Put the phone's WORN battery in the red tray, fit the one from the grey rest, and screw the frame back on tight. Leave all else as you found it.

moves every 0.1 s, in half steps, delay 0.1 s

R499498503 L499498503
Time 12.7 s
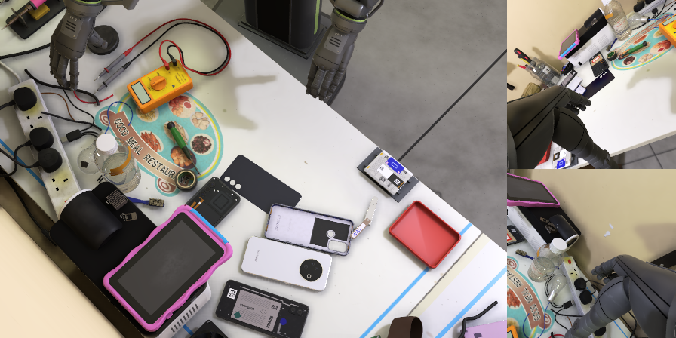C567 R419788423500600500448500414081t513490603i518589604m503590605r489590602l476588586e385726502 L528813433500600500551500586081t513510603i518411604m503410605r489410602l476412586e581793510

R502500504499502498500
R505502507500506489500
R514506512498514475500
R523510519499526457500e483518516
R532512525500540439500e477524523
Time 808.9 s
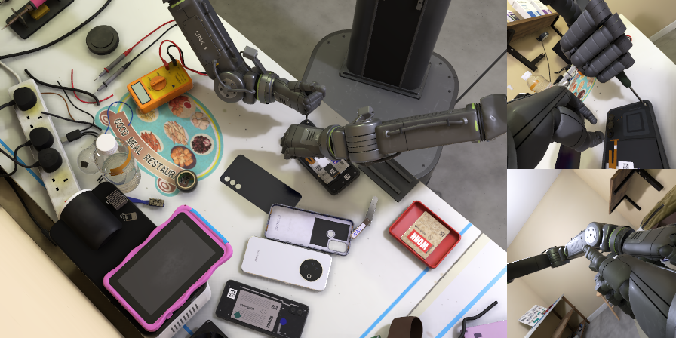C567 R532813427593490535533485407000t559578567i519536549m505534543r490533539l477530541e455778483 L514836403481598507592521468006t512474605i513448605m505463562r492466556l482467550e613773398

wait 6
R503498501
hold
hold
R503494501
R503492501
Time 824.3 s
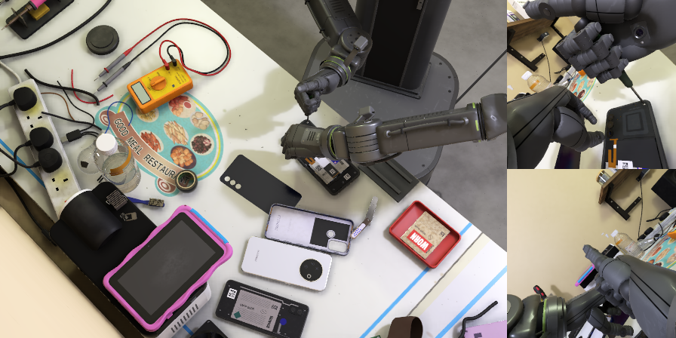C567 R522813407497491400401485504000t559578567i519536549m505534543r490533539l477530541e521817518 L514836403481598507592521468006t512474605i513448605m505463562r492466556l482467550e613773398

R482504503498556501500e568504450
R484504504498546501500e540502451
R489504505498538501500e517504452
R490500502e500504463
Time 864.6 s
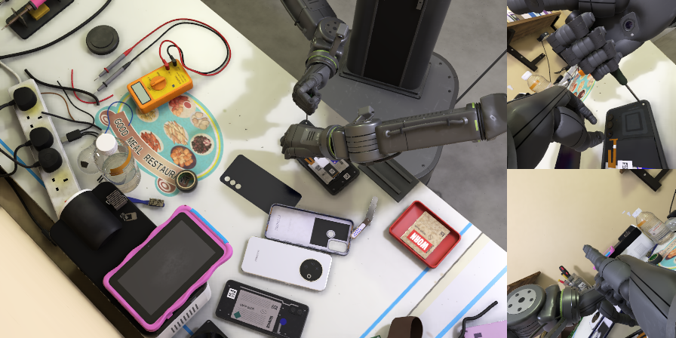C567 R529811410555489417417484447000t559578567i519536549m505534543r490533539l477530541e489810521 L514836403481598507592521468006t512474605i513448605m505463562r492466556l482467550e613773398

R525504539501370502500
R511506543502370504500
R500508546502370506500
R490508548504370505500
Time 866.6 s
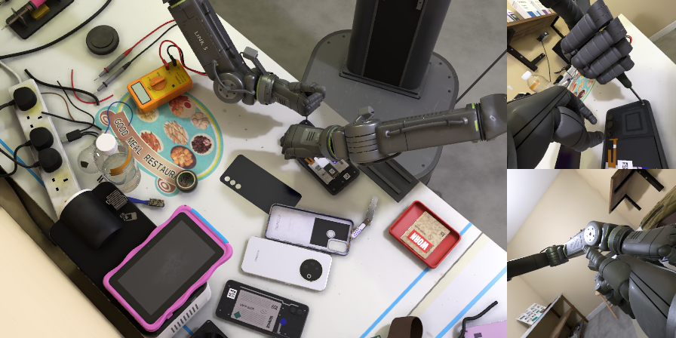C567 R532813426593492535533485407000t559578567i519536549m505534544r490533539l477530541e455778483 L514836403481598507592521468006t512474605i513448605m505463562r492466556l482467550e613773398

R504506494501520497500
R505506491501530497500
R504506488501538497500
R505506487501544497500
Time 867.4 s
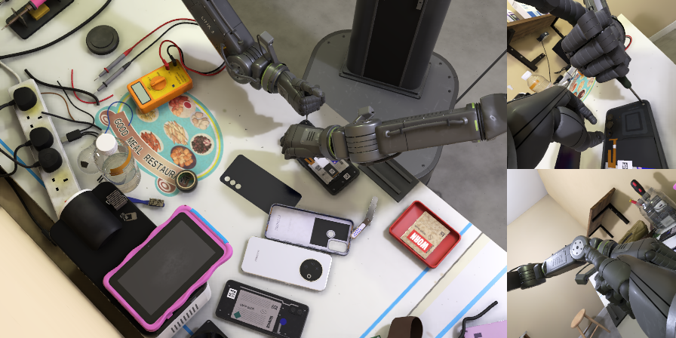C567 R533814421599492493492485401000t559578567i519536549m505534544r490533539l477530541e456784496 L514836403481598507592521468006t512474605i513448605m505463562r492466556l482467550e613773398

R500504485499548498500e527540549
R498504486499548498500
R498504486501548497500
R497504488501550497500
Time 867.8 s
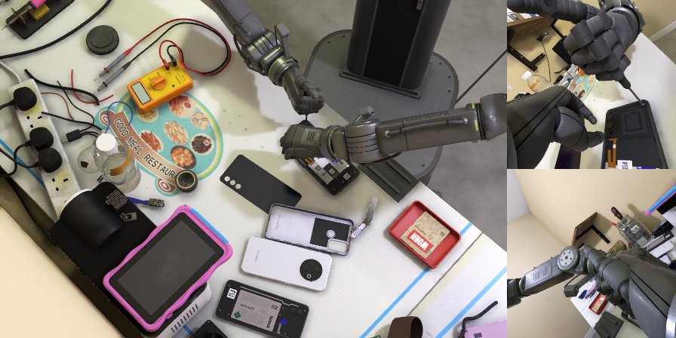C567 R533814417594492466465484407000t559578567i519536549m505534543r490533539l477530541e461791505 L514836402481598507592521468006t512474605i513448605m505463562r492466556l482467550e613773398

R496504486499550498500
R494504485499554498500
R494504485499556498500
R489504485501562497500
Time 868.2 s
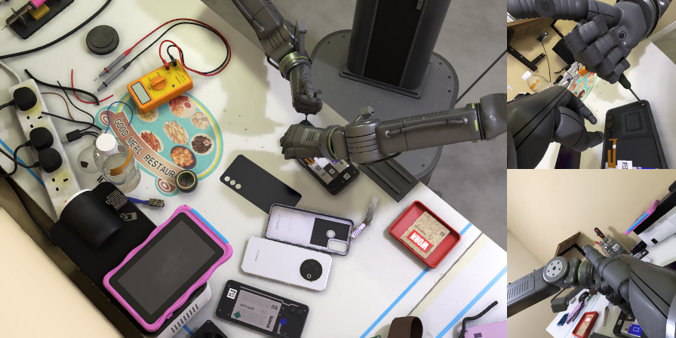C567 R531814413579492440439484422000t559578567i519536549m505534543r490533539l477530541e472801516 L514836403481598507592521468006t512474605i513448605m505463562r492466556l482467550e613773398

R488504486499564498500e612562544
R486504486499566498500e615556532
R484504487499566498500
R483504490501566497500
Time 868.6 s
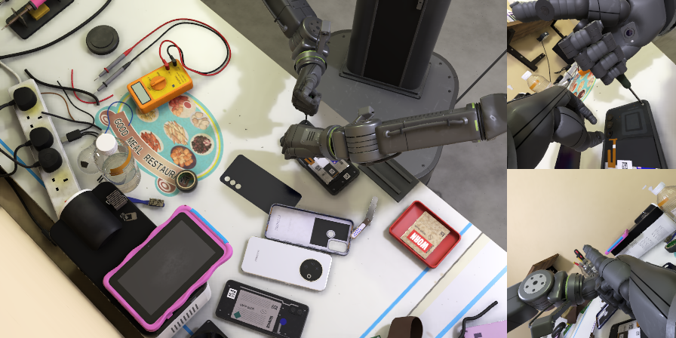C567 R528814410552491415415484450000t559578567i519536549m505534543r490533539l477530541e491811522 L514836403481598507592521468006t512474605i513448605m505463562r492466556l482467550e613773398

R481504491501566497500
R480504493499566498500
R481504495499566498500
R480504498499566498500e595518462
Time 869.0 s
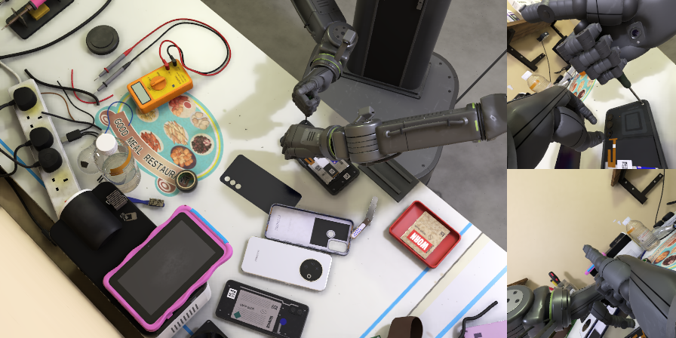C567 R523814407516491402402484485000t559578567i519536549m505534544r490533539l477530541e511816521 L514836403481598507592521468006t512474605i513448605m505463562r492466556l482467550e613773398

R480504500499566498500e586514453
R480504500499562498500
R483504501499556498500
R486504504499548498500e552504452
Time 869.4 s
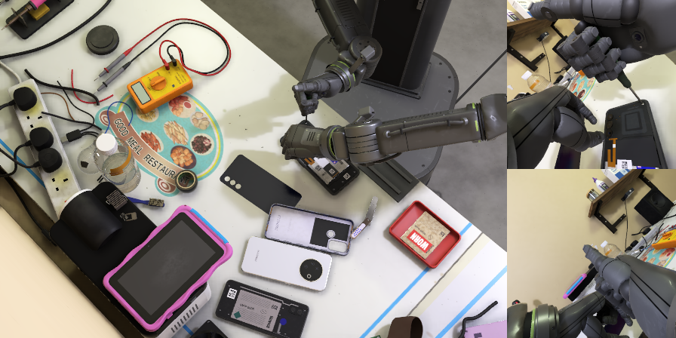C567 R519814407480491402403485521000t559578567i519536549m505534544r490533539l477530541e525818513 L514836402481598507592521468006t512474605i513448605m505463562r492466556l482467550e613773398

R489504505499538498500e524502455
R493500503497524499500e508502466
R494496502
R498492501
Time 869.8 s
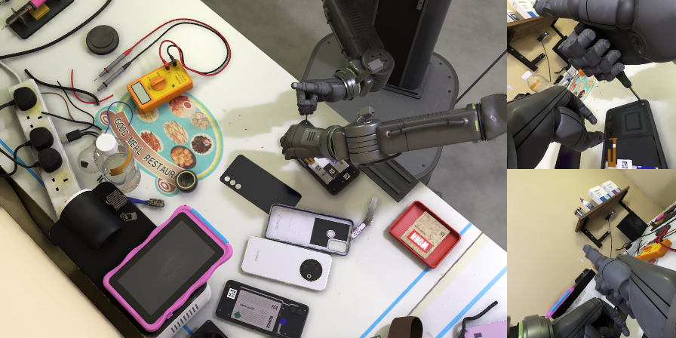C567 R516814407464491407408485537000t559578567i519536549m505534543r490533539l477530541e528818508 L514836402481598507592521468006t512474605i513448605m505463562r492466556l482467550e613773398

R501488502500502500500
R501490502
hold
hold
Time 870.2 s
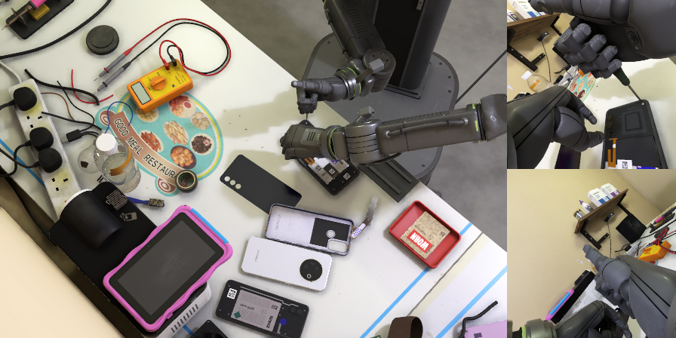C567 R516812407464491407409485537000t559578567i519536549m505534543r490533539l477530541e529818508 L514836402481598507592521468006t512474605i513448605m505463562r492466556l482467550e613773398

hold
R513498501500458500500e457500542
R529496501500414500500
R538496508500384500500e347480590
R542496517499372498500e312462568
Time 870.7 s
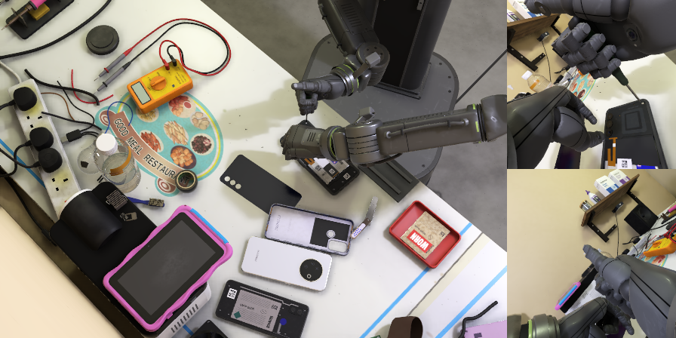C567 R520812406491491401402485510000t559578567i519536549m505534543r490533539l477530541e515817517 L515836402480598507592521468006t512474605i513448605m505463562r492466556l482467550e613773398

R542498523498370501500e289440534
R540498529498368501500e275416490
R534500535501368502500e274388441
R526502541503368501500e290364397
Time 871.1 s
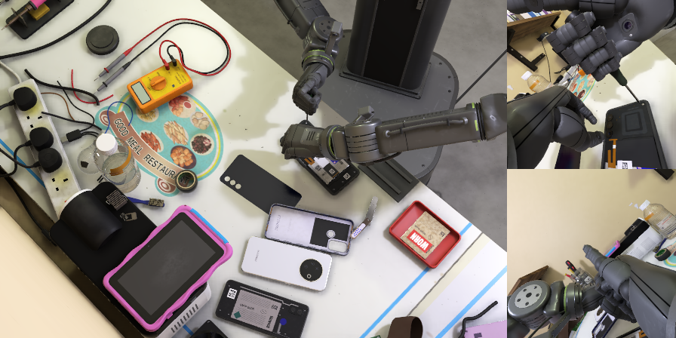C567 R530811410562489423422484440000t559578567i519536549m505534543r490533539l477530541e479805518 L514836402481598507592521468006t512474605i513448605m505463562r492466556l482467550e613773398

R510506546503370503500e326352365
R498506546504372505500
R487508547502370506500
R484510546503374507500
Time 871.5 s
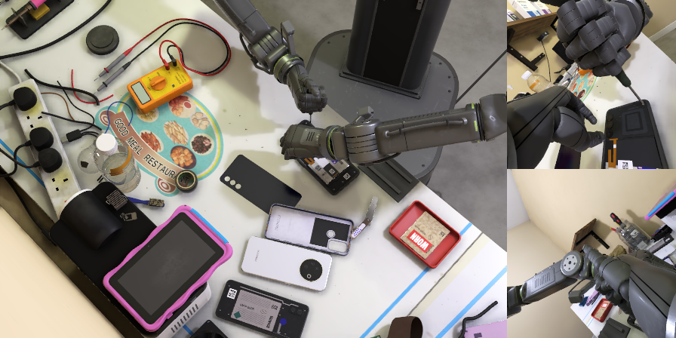C567 R534811419598488486484483403000t559578567i519536549m505534543r490533539l477530541e456783495 L514836402481598507592521468006t512474605i513448605m505463562r492466556l482467550e613773398

R487510536503406507500
R493508520
R498506510
hold
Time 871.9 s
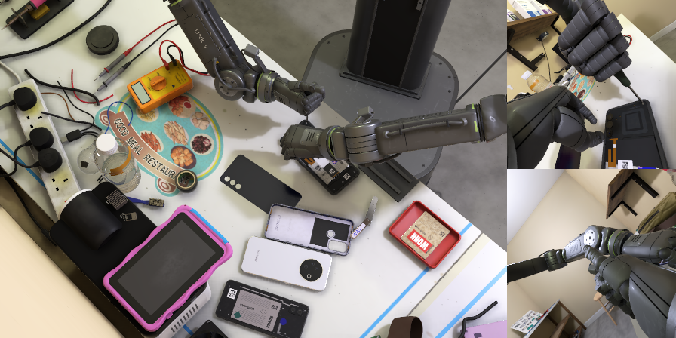C567 R532813426594490533532485406000t559578567i519536549m505534543r490533539l477530541e455778483 L514836402481598507592521468006t512474605i513448605m505463562r492466556l482467550e613773398

R501504502
R503504501
hold
hold
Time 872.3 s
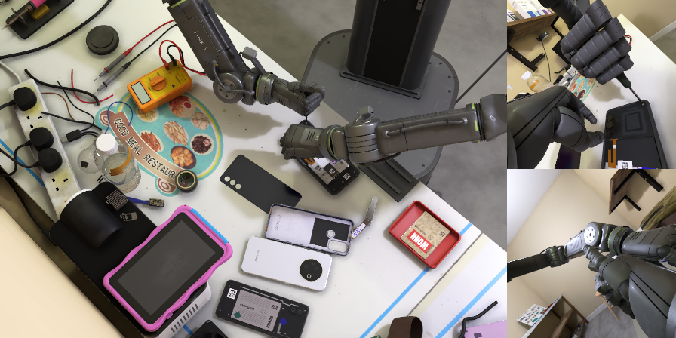C567 R532813426593491535533485407000t559578567i519536549m505534543r490533539l477530541e455778483 L514836402481598507592521468006t512474605i513448605m505463562r492466556l482467550e613773398

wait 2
R500502500
R498504501
R500506500
R501506497502508499500
R502506495502520499500
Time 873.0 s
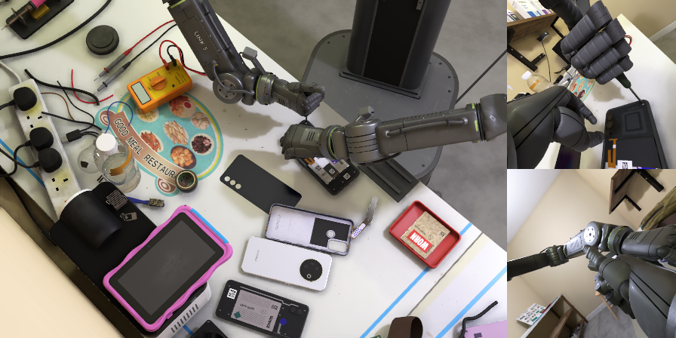C567 R532814426593492535533484407000t559578567i519536549m505534544r490533539l477530541e455778483 L514836403481598507592521468006t512474605i513448605m505463562r492466556l482467550e613773398

R503506492502532499500
R504504490501540497500
R505504487501544497500
R505504485501546497500
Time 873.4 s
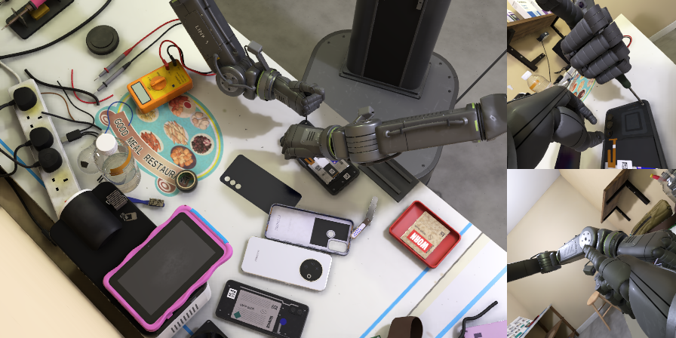C567 R532814424598492517516484403000t559578567i519536549m505534544r490533539l477530541e454780490 L514836403481598507592521468006t512474605i513448605m505463562r492466556l482467550e613773398

R503504486501546497500
R503504486501548497500
R501504487501548497500
R500506485501548497500
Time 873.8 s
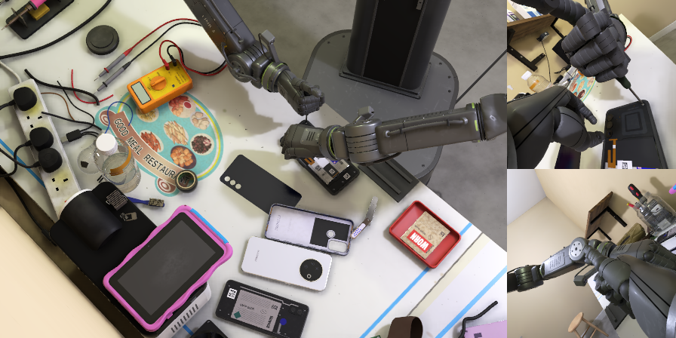C567 R533814420599492490489484402000t559578567i519536549m505534544r490533539l477530541e456785499 L514836403481598507592521468006t512474605i513448605m505463562r492466556l482467550e613773398

R498506486499548498500
R498506486499548498500
R496504486501550497500e549552555
R496504486501552497500
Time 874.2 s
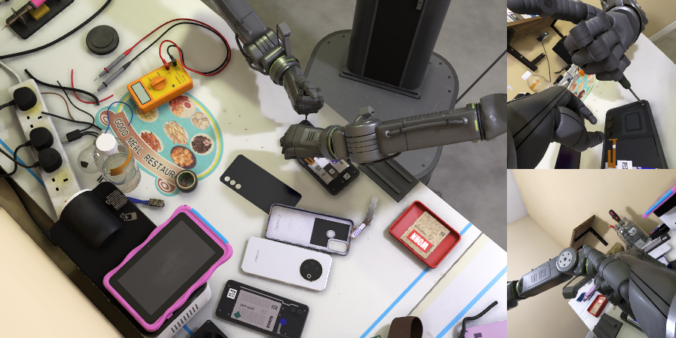C567 R532814416593492463462484409000t559578567i519536549m505534544r490533539l477530541e463793508 L514836403481598507592521468006t512474605i513448605m505463562r492466556l482467550e613773398

R494504485501554497500
R494504485499556498500
R489504485499560498500
R488504486499564498500
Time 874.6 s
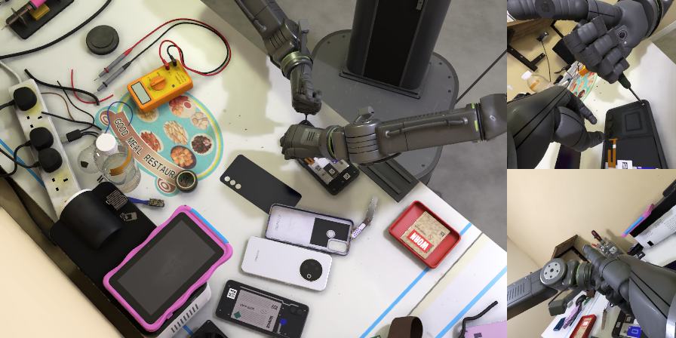C567 R531814413577491437436484425000t559578567i519536549m505534543r490533539l477530541e476803518 L514836403481598507592521468006t512474605i513448605m505463562r492466556l482467550e613773398

R486504486501566497500
R484504487501566497500
R483504490501566497500
R481504491499566498500
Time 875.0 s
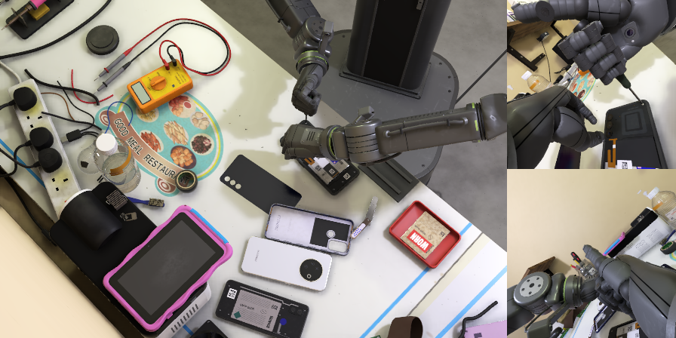C567 R527814409548491413413485454000t559578567i519536549m505534544r490533539l477530541e497812523 L514836403481598507592521468006t512474605i513448605m505463562r492466556l482467550e613773398

R482504493499566498500
R481504495499566498500e606524473
R480504498500566500500e592518461
R480504498499566498500e586514453
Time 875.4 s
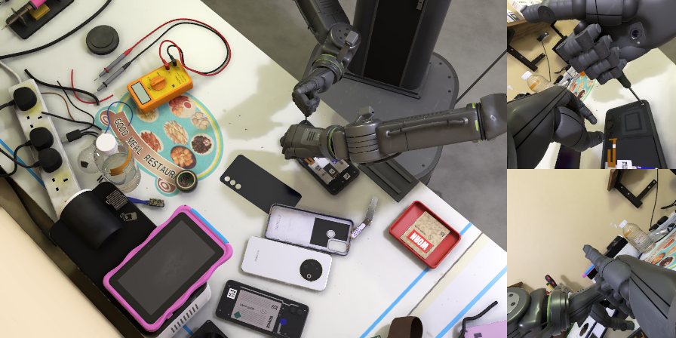C567 R523814407512491401402485490000t559578567i519536549m505534544r490533539l477530541e515817520 L514836403481598507592521468006t512474605i513448605m505463562r492466556l482467550e613773398

R480504500499562498500e583510450
R482504503499556498500e575506451
R484504504499548498500e550504453
R489504505499538498500e524502455
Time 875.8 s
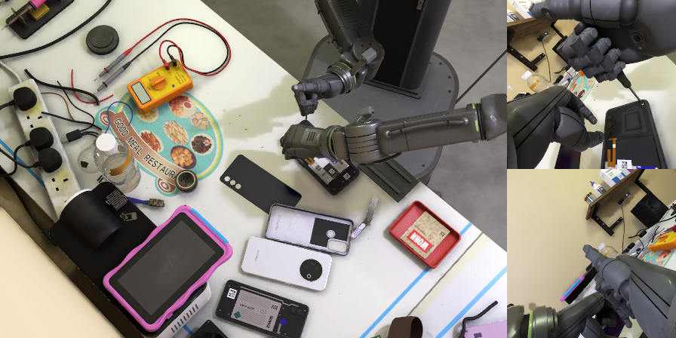C567 R518814407477492403404485524000t559578567i519536549m505534544r490533539l477530541e527818512 L514836402481598507592521468006t512474605i513448605m505463562r492466556l482467550e613773398

R493500503498524501500
R496494502
R498490501
R498488501499502498500
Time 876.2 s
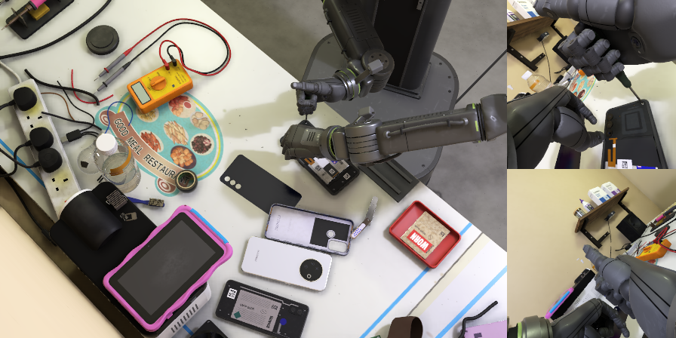C567 R516813407464491407408485537000t559578567i519536549m505534543r490533539l477530541e528818508 L514836402481598507592521468006t512474605i513448605m505463562r492466556l482467550e613773398

hold
hold
R501498502
hold
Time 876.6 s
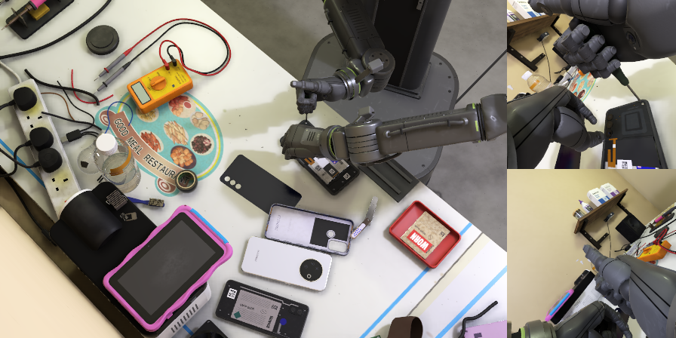C567 R516812407463491407408485537000t559578567i519536549m505534543r490533539l477530541e528818508 L514836402481598507592521468006t512474605i513448605m505463562r492466556l482467550e613773398

hold
R513498501498458501500e455500543
R529496501498414501500e395494575
R539496510500382500500e345480591
R544496516500372500500
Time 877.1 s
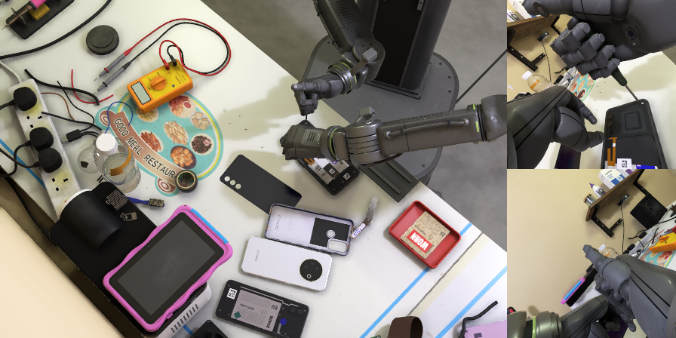C567 R521812406501491400401485501000t559578567i519536549m505534543r490533539l477530541e515817517 L515836402480598507592521468006t512474605i513448605m505463562r492466556l482467550e613773398

R542498523500370500500
R540498529499368503500
R534500535501368502500
R525504539502370504500
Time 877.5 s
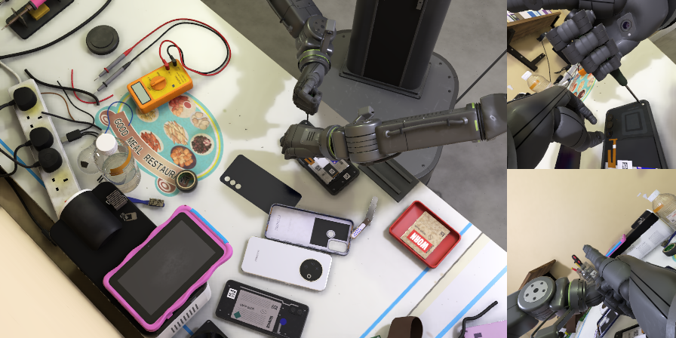C567 R531811411570489429428484432000t559578567i519536549m505534543r490533539l477530541e479805518 L514836402481598507592521468006t512474605i513448605m505463562r492466556l482467550e613773398

R510506544503372503500
R498506546503370503500
R490508548502370506500
R485510547503374507500
